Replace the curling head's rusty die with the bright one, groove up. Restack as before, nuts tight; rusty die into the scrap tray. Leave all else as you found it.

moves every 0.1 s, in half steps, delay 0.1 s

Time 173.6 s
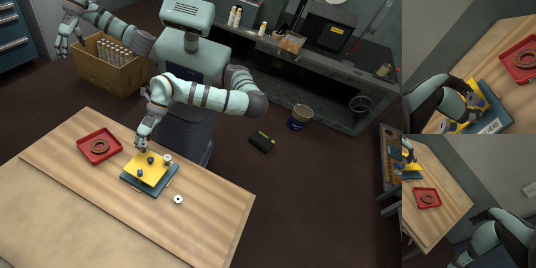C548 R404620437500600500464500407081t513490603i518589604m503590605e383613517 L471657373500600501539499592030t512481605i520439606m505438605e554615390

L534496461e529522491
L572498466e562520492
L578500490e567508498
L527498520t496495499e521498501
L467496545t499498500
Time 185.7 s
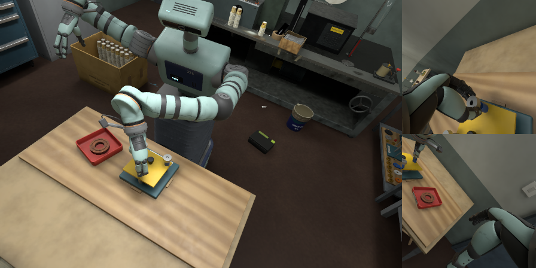C548 R404620438500600500463500407081t513490603i518589604m503590605e383613517 L475656346500600500452500588020t513478605i520446605m505444605e535624391

L504504501500568500500t500493498i500503499m500504498
L506498501500574500500t500495499i500502500m500503499
L506498501499538502500t500496499
L502498501500510502500t499494498i500503499
L502498501500502500500t498494498
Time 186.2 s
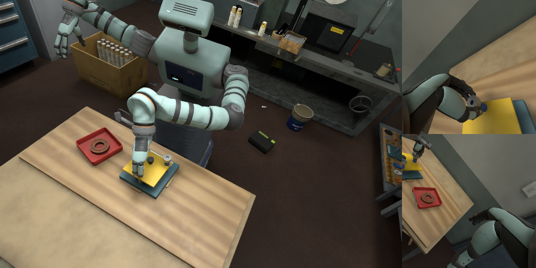C548 R404620438500600500464500407081t513490603i518589604m503590605e383613517 L475656346500600500491500600020t515478605i520445606m505445605e545630387

Lt498495499i500502499
Lt499491498i499503499m500504499
L505498495t499495499i499502499m500502499
L504496483t500500499i500500501m500499500
L522496489t500500499i500498500
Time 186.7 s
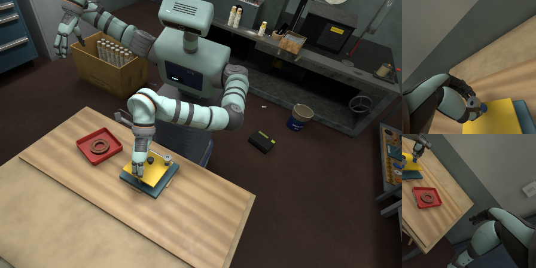C548 R404620438500600500463500407081t513490603i518589604m503590605e383613517 L475656345500600500491500600024t514483605i520447605m505446605e544631387

L552498512500498500500t500498499i501497500m500497500
L539498528t499497500i500497500m500497501
L482496529t499499500i500496500m500497500
L435494513
L420494490t499499500i500499500
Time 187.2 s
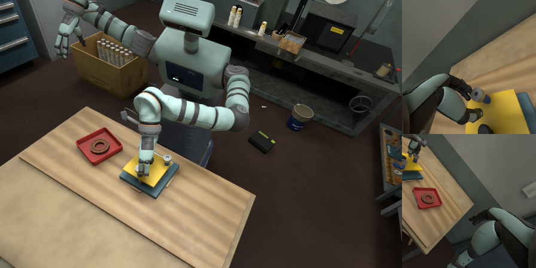C548 R405620438500600500464500407081t513490603i518589604m503590605e383613517 L478656348500600500490500600029t514481604i520437606m506442605e549630387

L454496478500500500500i500504499
L523498476i500501500
L572498491
L584496517
L548496530500498500500t495497500
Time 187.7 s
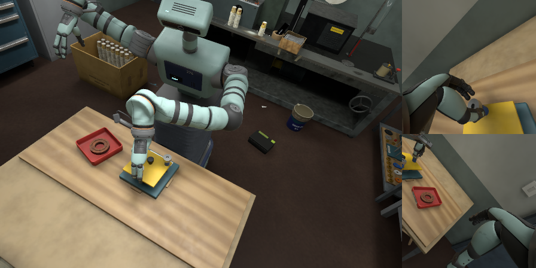C548 R404620438500600500463500407081t513490603i518589604m503590605e383613517 L478656345500600500490500600031t517485605i520441605m505441605e545630387

L480498529
L431498512
L421498486
L456498478
L526496478
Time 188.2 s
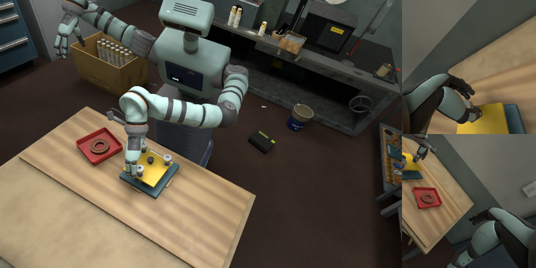C548 R403620438500600500464500407081t513490603i518589604m503590605e383613517 L469657346501600501489500599028t512481605i520440605m505440605e537630389

L572496491
L584496517
L548498530500498500500
L478498530
L431496512
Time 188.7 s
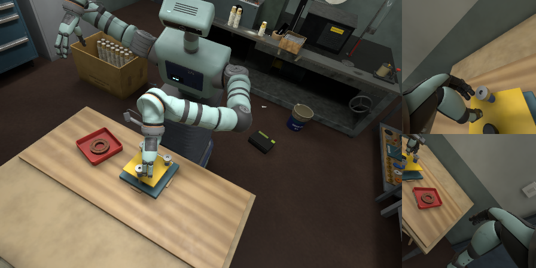C548 R405620438500600500464500407081t513490603i518589604m503590605e383613517 L481656348499600500489500599028t513481605i520440605m505441605e551630386

L421498486
L455498476500500500500i500505499
L526498478i500501500
L572496493
L584496517
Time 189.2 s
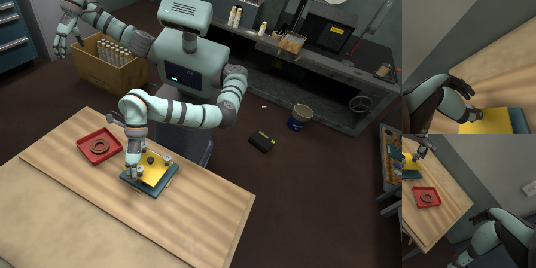C548 R404620438500600500463500407081t513490603i518589604m503590605e383613517 L475656345500600500488500599030t516484605i520441605m505441605e544630388

L548498530500498500500
L478498530e474504504
L431496512
L421498486
L457498475i500505499m500502500
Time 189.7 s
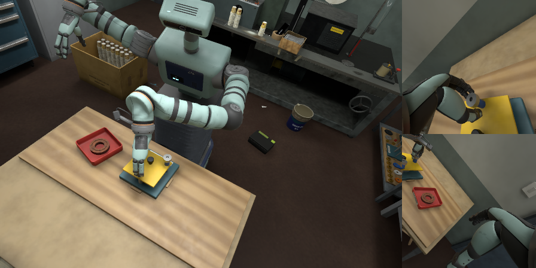C548 R404620438500600500464500407081t513490603i518589604m503590605e383613517 L473656348500600500487500599030t512481605i520438606m505437606e544630388

L526496478i500501500
L572496493499500502500
L585498519
L546498530500498500500
L478498530
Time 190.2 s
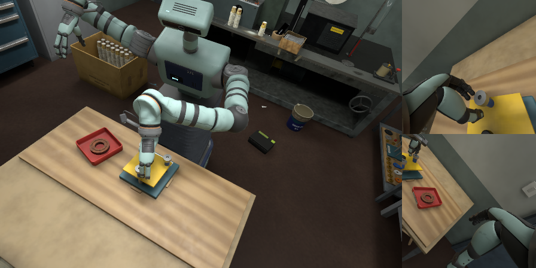C548 R405620438500600500464500407081t513490603i518589604m503590605e383613517 L482657347499600499487500599028t513482605i520440606m505441605e551630386

L431498510
L420496484
L457498475500500500500i500505499
L526498478i500501500
L572496493
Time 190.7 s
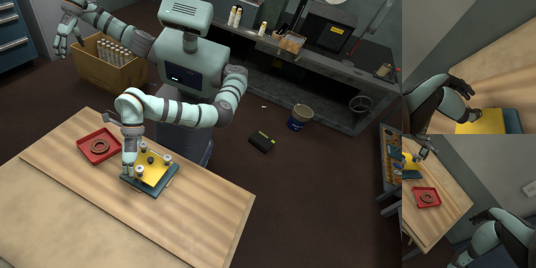C548 R403620438500600500464500407081t513490603i518589604m503590605e383613517 L471657344501600500486500599027t512481605i520441605m505440605e539631389

L585496519
L547498532500498500500
L478498530
L432496510
L420496484
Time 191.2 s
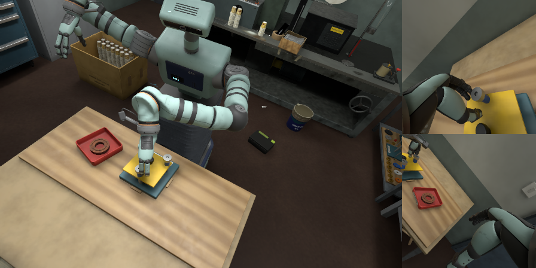C548 R405620438500600500464500407081t513490603i518589604m503590605e383613517 L478657349500600500485500599030t512481605i520436606m505440605e547630387

L457498475i500505499
L526498478i500502499
L572496493499500502500
L585496519
L547498532500498500500i500499500
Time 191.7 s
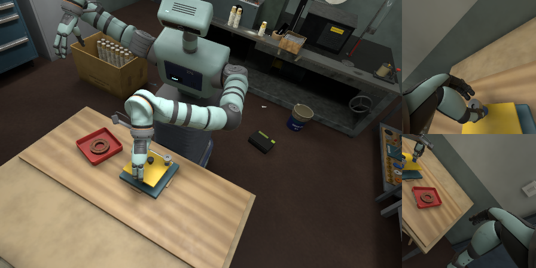C548 R404620438500600500463500407081t513490603i518589604m503590605e383613517 L480657346500600499485501599030t514483605i520441605m505440605e549630387

L478498530
L432496510
L420498482
L457498473i500505500
L526498479i500502500
